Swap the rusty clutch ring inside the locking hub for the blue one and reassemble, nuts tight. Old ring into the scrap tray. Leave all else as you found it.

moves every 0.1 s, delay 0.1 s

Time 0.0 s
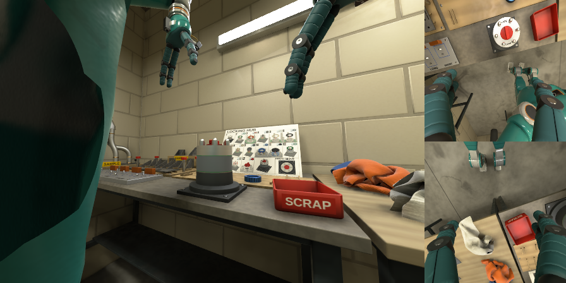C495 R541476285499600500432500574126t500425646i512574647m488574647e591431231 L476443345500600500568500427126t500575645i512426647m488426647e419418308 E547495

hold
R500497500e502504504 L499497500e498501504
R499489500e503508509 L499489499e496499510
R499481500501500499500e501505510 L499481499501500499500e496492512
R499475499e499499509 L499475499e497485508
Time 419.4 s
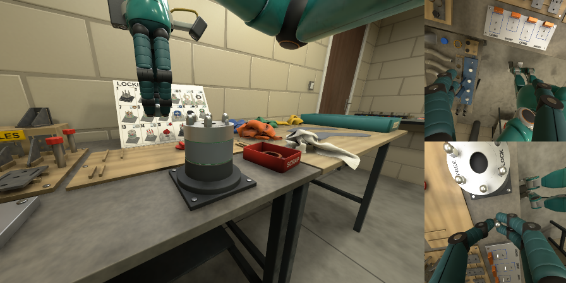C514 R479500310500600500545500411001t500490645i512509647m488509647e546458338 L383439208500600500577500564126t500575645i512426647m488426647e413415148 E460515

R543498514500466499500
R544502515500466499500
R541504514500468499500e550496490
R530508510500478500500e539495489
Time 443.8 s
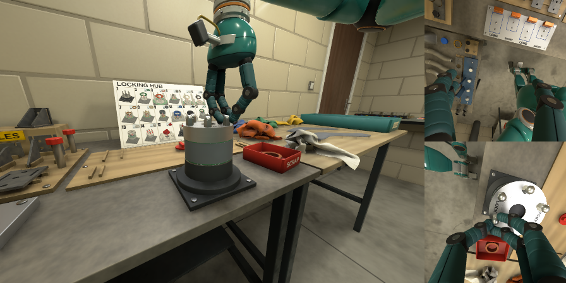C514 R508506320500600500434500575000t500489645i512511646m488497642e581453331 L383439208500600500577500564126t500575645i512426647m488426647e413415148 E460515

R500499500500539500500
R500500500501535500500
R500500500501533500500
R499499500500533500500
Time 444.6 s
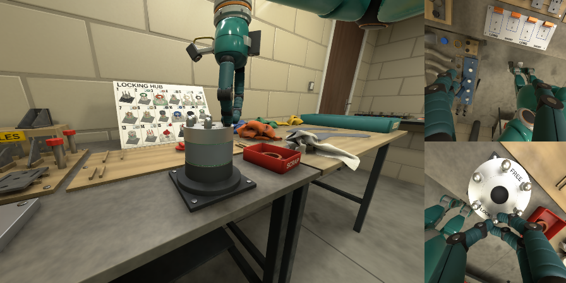C514 R508506318500600500537500593000t500489645i512511647m488497642e581452330 L383440208500600500577500564126t500575645i512426647m488426647e413415148 E460515

hold
hold
R500499501501501500500t500514494i500486494m500497499
R500499501501502500500t500505498i500495498m500499499
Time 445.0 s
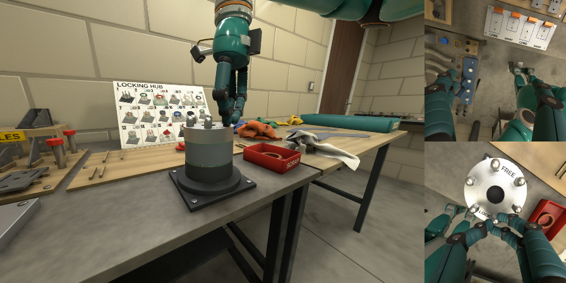C514 R508506318500600500547501588000t500489645i512511647m488497642e581452330 L383440208500600500577500564126t500575645i512426647m488426647e413415148 E460515

R500499501500501500500t500499500i500501500m500501500
R500499501500499500500t500498500i500502500m500502500
R500499501t500497500i500503500m500504500
R499497502500501500500t500501500i500499500m500501500
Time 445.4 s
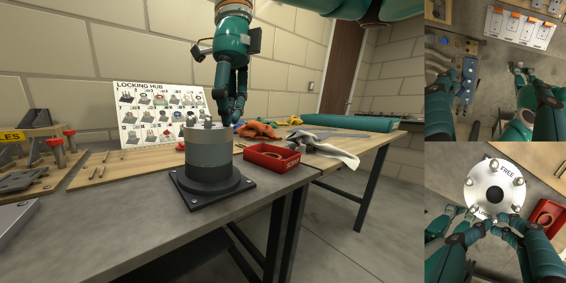C514 R508506318500600500547500588002t500486645i512513647m488498642e581452330 L383440208500600500577500564126t500575645i512426647m488426647e413415148 E460515

R497487505500499500500t500497500i500504500m500506501
R492479510500493500500t500493500i500506500m500515503
R484483520500477499500m500516504e484498506 Le500501500
R477492530500461499500t500496500m500514503e477503509
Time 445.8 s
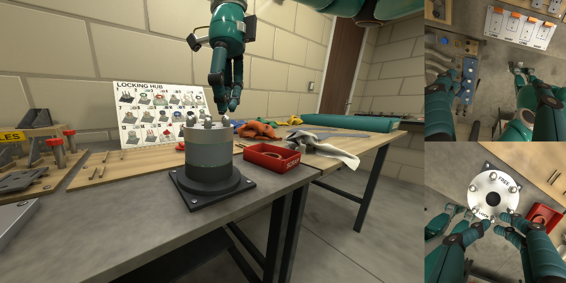C514 R505500322500600500540500592013t500482646i512517647m488507644e579451331 L383440208500600500577500564126t500575645i512426647m488426647e413415148 E460515

R473497536500454500500m500508502
R471499538500453500500t500501500
R471501539500453500500m500503501
R472504539501453500500
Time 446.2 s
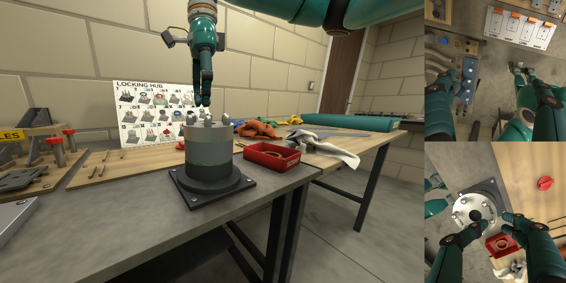C514 R493498338500600499473501596022t500479646i512519647m488518646e568453335 L383439208500600500577500564126t500575645i512426647m488426647e413415148 E460515

R474510539501452501500
R477516539501451501500e474509504
R479521539501451500500
R480522538501451500500
